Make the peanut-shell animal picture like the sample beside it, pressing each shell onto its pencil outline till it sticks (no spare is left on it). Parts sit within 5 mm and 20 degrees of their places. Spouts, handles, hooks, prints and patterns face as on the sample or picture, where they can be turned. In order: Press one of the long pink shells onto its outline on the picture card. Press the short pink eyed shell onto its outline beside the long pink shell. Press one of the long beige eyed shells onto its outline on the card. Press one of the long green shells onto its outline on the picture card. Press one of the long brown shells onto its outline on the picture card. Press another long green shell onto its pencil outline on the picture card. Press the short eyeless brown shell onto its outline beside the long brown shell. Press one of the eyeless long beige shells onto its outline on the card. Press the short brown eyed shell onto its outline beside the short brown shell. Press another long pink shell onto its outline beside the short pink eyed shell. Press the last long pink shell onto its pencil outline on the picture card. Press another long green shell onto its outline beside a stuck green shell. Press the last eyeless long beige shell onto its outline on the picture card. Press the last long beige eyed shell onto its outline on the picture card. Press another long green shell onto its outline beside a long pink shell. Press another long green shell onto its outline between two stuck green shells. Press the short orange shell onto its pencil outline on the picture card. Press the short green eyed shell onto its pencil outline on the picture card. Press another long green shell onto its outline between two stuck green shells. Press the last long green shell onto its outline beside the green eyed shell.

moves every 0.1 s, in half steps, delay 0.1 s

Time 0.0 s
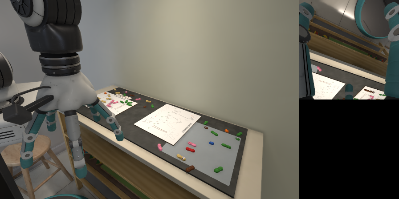C525 R461553319500600500455500589158t500410647i585472647m553573647r447573647l415472647e381438353

hold
B500499504
B501496515
B503491531
B504487545
B505483556
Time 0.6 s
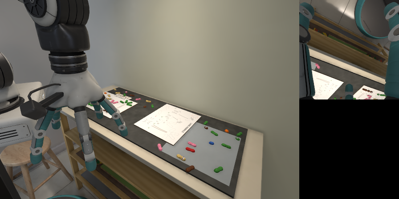C525 R465553324500600500447500585158t500410647i585472647m553573647r447573647l415472647e383438351

B506481565
B507480570
B508480572
B507480570
B506482564
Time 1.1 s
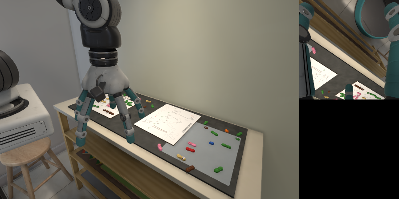C525 R476554341500600500427500569158t500410647i585472647m553573647r447573647l415472647e389438347

B505485554
B504488543
B503492529
B501496514
hold
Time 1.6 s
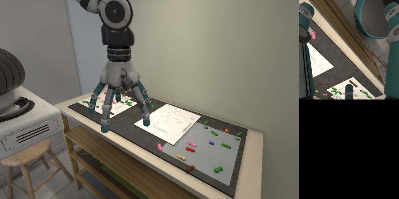C525 R480554352500600500419500558158t500410647i585472647m553573647r447573647l415472647e393438345

hold
hold
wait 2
Ri503499499l497499499
Ri512496494l488496494
Ri519494489l481494489
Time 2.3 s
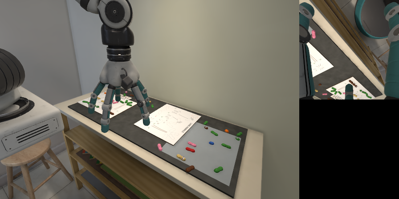C525 R480553351500600500419500558158t500410647i587472646m553573647r447573647l413472646e393438345

Ri516495491l484495491
Ri513496491l487496491
Ri512496491l488496491
hold
hold
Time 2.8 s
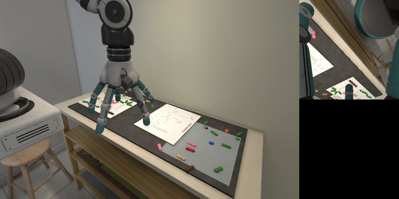C525 R480553351500600500419500558158t500410647i609465633m553573647r447573647l391465633e393438345

R510512506500496500500t500501500m499499500r501499500
R522526515500492500500t500504500m497496500r503496500
R543550529499486498500t500508500m496494500r504494500
R561572540501480497500t500510500m494492500r506492500
R572586547501476497500t500510500m494492500r506492500
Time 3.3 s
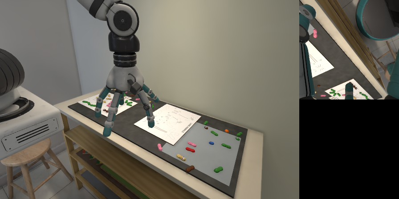C525 R486561356501600500414501551152t500416647i612463629m549568647r451568647l388463629e408439347

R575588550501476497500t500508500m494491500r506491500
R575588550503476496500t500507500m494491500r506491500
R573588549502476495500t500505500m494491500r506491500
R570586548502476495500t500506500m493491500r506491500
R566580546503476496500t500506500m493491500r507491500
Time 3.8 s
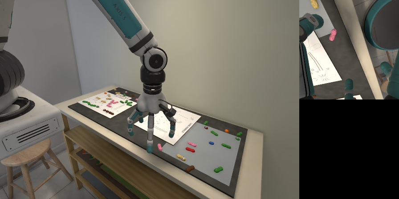C525 R506585369502600500405502531122t500428647i612463629m540555647r460555647l388463629e440449355

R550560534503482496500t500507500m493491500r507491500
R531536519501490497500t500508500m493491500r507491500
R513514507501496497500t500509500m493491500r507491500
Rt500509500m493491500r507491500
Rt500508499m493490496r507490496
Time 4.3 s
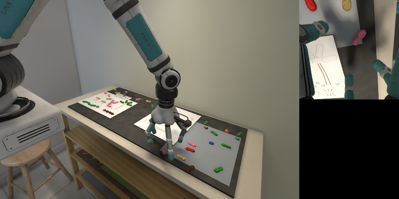C525 R516597376503600502402503520093t500440647i612463629m530542647r470542647l388463629e450457358

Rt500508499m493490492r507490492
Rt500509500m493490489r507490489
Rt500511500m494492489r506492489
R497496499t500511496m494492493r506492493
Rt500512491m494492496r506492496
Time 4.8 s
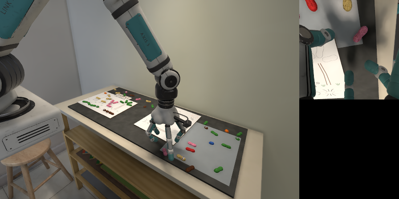C525 R516597376504600502402503520059t500454646i612463629m519527635r480527635l388463629e450456358

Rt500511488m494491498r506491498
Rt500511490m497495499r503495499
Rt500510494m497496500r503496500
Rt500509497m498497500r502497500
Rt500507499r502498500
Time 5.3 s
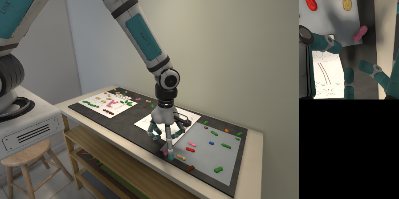C525 R516597376504600502402503520034t500471633i612463629m513518633r486518633l388463629e450456358

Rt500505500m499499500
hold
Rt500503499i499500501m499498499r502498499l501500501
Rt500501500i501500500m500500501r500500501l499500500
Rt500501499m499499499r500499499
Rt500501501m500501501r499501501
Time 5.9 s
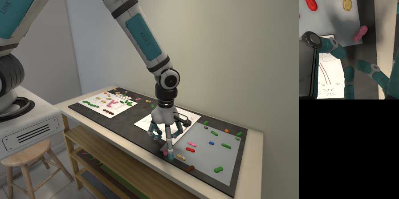C525 R516597376504600502402503520025t500478632i613463629m512516633r489516632l387463629e450456358

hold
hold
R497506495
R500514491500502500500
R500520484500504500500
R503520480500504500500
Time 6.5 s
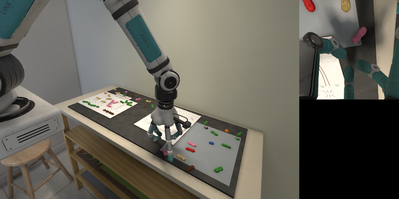C525 R516599374504600502402503521025t500479633i612464630m512517633r488517633l388464630e452458358

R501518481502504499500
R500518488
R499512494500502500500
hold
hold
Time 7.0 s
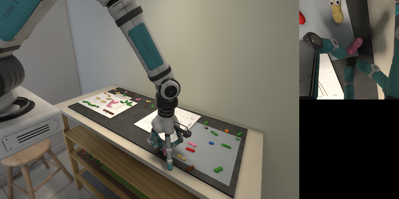C525 R517604371504600502403503524025t500479633i612464630m512517633r488517633l388464630e454460357

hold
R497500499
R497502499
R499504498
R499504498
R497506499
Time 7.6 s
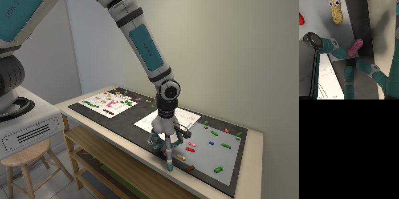C525 R517605371504600502403503524025t500479633i612464630m512517633r488517633l388464630e455460357

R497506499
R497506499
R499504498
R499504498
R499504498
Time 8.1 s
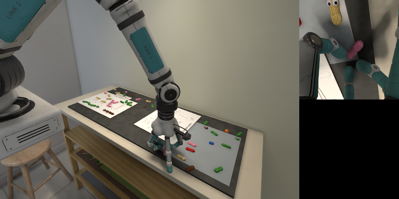C525 R516607371504600502403503524025t500479633i612464630m512517633r488517633l388464630e456461358

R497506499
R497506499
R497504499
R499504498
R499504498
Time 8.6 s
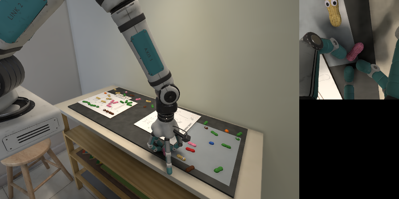C525 R516608371504600502403503524025t500479633i612464630m512517633r488517633l388464630e457462358

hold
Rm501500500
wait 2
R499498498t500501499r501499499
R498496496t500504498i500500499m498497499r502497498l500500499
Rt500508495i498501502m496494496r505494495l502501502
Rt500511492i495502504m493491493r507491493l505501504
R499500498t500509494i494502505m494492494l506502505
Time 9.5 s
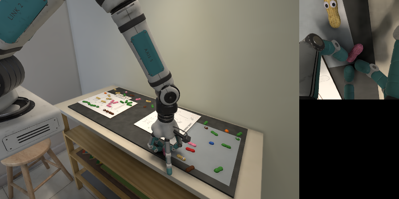C525 R516608371504600502403503524012t500487628i609465633m508512629r492512629l391465633e457462358

Rt500495504i504498496m502503503r498503503l498499498
Rt500492507r496506506l498499498
Rl497499497
Rt500499502i503499497m501502503r499501502l496499496
Rt500504501m498497502r502497501l497499497
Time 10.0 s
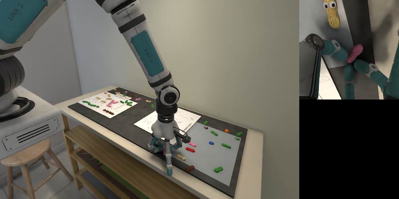C525 R517609371504600502403503524019t500482632i612463630m510514632r490514632l389464631e457462358

Rt500505500m498497501r503496500
Rt500501499m499499499r501499499l500499500
Rt500502499i497501503m499498499r501498499l504501503
Ri495502505r501499499l505502505
Ri494502505m499498499l506502505
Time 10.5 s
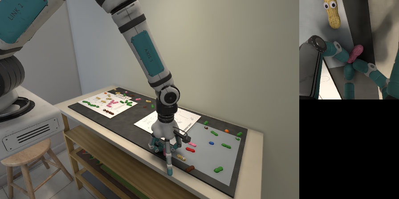C525 R517609371504600502403503524012t500486632i611464631m508512633r492511632l390464632e457462358

Rt500502499i496501503l505502504
Ri499501501l503501502
Ri497501502l504501503
hold
R497498499
R497490499
R498480501
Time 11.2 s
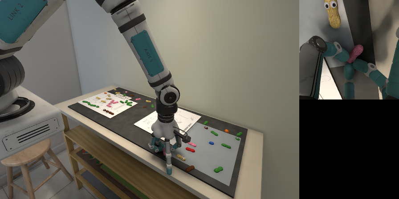C525 R516608371504600502403503524011t500486633i604466636m508512633r493510631l393465634e457462357

R500466512499506498500
R500458530499514498500
R500464559497526499500
R502474588496538497500
R501486602496544497500
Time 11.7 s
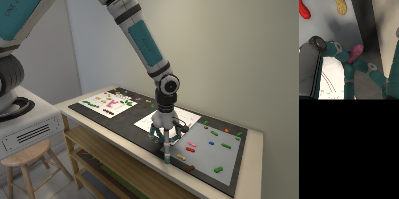C525 R517600380505600500407505537011t500486633i604466637m508512633r493510631l395466636e452459363

R502494604498546496500
R502500604499548498500
R504502603499548498500
R503506601497548499500
R502510595497544499500
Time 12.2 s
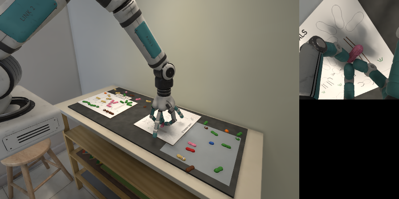C525 R518600408506600494432508573011t500486633i604466637m508512633r493510631l396466636e453465378

R502518570499532498500
R502520542499520498500
R500512516
R500502504502502499500
R499498498
